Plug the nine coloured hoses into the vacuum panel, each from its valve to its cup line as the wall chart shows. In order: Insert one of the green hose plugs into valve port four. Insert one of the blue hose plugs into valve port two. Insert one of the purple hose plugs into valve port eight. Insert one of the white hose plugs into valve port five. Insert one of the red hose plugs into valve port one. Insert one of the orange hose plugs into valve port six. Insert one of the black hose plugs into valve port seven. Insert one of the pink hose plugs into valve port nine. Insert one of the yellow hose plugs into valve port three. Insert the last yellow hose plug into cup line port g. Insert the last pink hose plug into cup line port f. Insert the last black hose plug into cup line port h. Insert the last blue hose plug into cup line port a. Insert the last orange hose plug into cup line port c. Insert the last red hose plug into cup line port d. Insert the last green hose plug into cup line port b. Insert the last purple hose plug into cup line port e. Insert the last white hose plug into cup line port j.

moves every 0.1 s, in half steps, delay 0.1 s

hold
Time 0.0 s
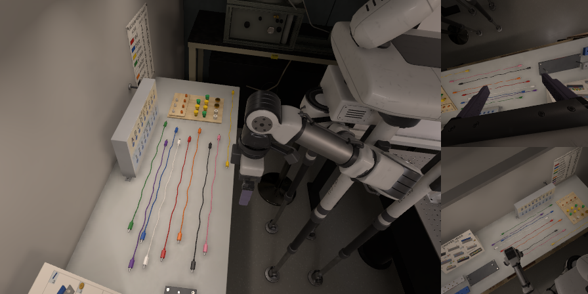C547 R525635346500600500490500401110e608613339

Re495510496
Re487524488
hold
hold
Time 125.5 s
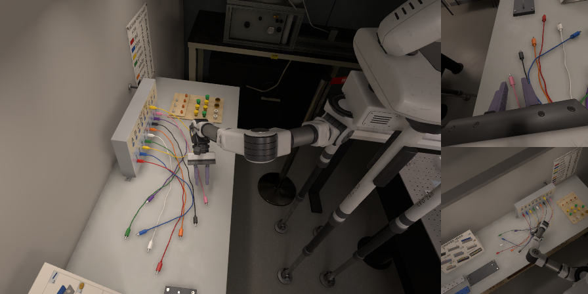C547 R500721398509571430401500488029e539633377

R518542471
R507528488
R502512494
hold
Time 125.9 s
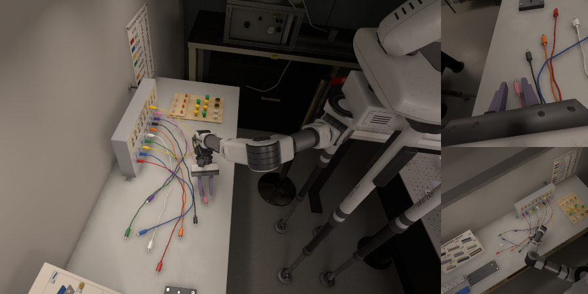C547 R504728392510571430401500486029e541636372

R500500500
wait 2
R499512502
R498524504
R498534504
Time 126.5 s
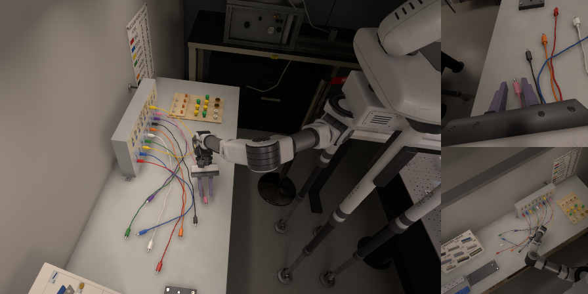C547 R504731393510571430401500486029e540638372

R499536502
R500530500
R500518500
R502508501
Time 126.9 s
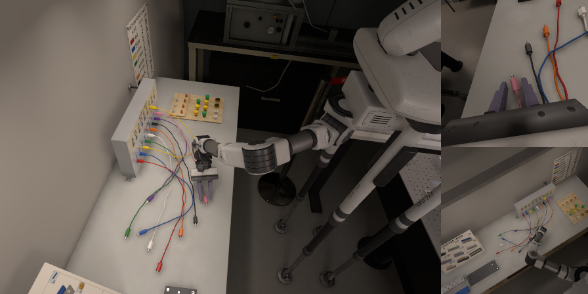C547 R503736393510571430401500486029e539642373

hold
R500500500
R500500500500500500470
hold
R500500500
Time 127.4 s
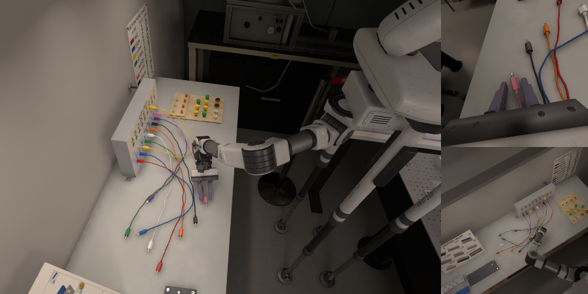C547 R504737393510571430401500486029e539642373

hold
hold
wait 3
R499474502
R497446507500502500500
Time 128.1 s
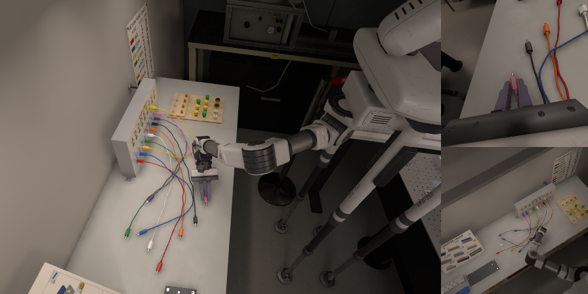C547 R504737393510571430401500486014e539642373

R492420519500512500500
R484410533500524500500
R473416550500532500500
R464434561500536500500
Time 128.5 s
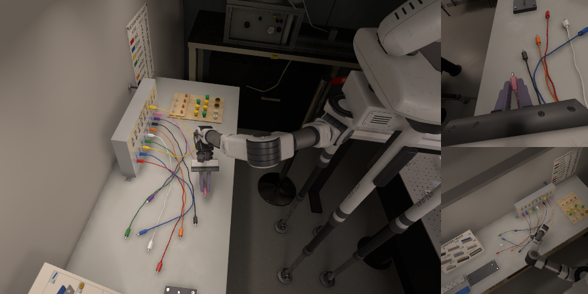C547 R502723396504571430400500495014e541632374

R459452568498538499500
R459464568498538499500
R459470568499540502500
R463470565500540500500
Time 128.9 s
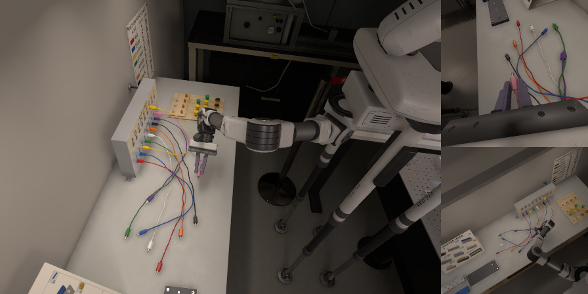C547 R494711410485570430402501521014e539625381

R464472561500540500500
R465474559500538500500
R465474559502538501500e497494512
R465474559500540500500e496510498
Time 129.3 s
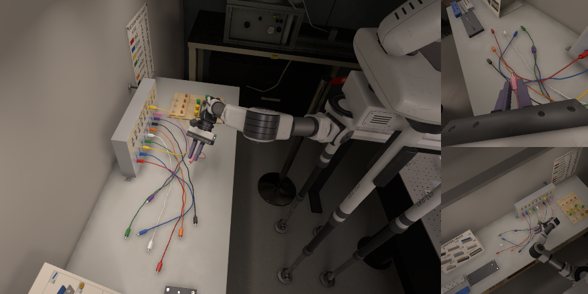C547 R487705423466570437412501548014e537621387

R466476555500540500500e497510497
R465476555499538502500e499498502
R466474557501538503500e499512493
R466474557500540500500e499514493
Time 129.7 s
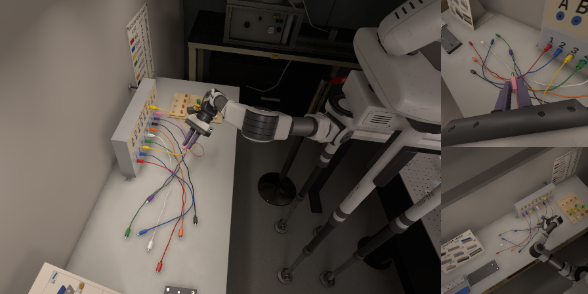C547 R479700435450570449429500570014e537621387

R465476555500540500500e500506496
R464474556500540500500e502488505
R465472559502538501500e502488505
R464472561500538500500e500494504
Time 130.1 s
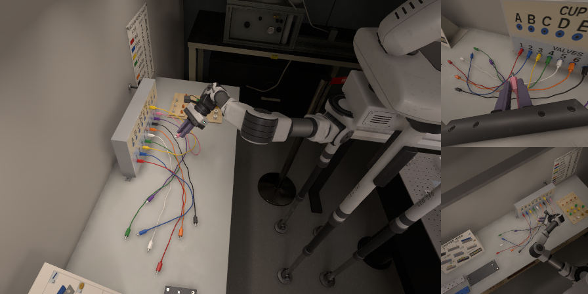C547 R472695447438570465452500588014e537622387

R462472562500540500500e495518496
R460472566502540501500e493526495
R457470567502540501500e494514504
R455470572499540502500e491506516
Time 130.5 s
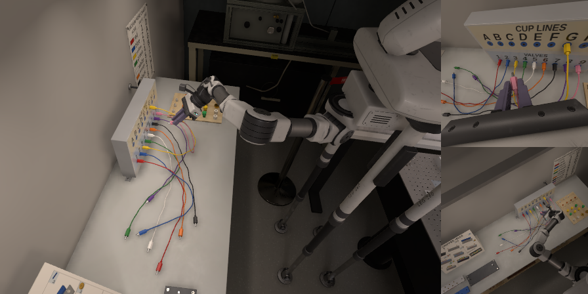C547 R464689460430570484478500598014e536624387

R448480578499538502500e487510527
R442500578502536501500
R440536556502526501500
R447566530502516501500
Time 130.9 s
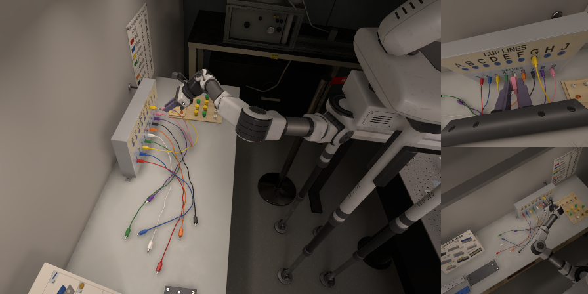C547 R454685475428570503505500600014e533627393

R458568513
R467548506
R480526501
R491508501
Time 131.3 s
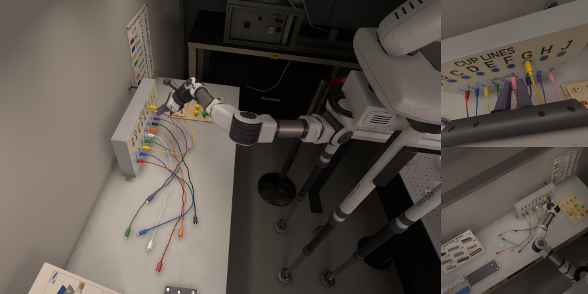C547 R444696480429569509512500599014e530636397

R496500500
hold
hold
hold
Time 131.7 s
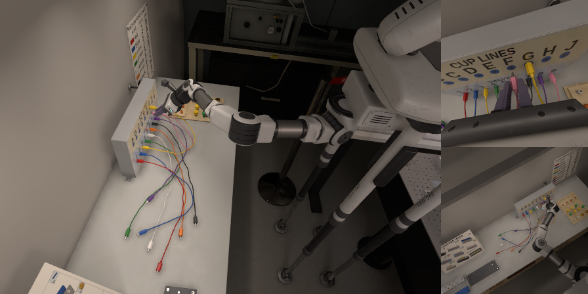C547 R443698480428569509512500599014e529637398

hold
R492500499
R485500500498500499500
R480500501
R482500501
